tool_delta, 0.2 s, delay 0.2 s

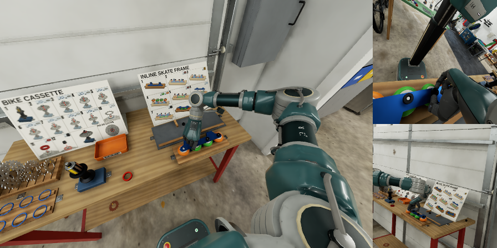R 42 528 341, 1 100 1, -27 1 -96, 6, tips 17 31 106, 18 61 107, 6 43 69, -10 40 61, -21 39 55. Base. Head -23 48. Camera 578, 0 74 67, 100 0 0

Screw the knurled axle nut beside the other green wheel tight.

R502498500499499602494t501508496i502490495m500500496r500500497l500500498 B500500500 E501500
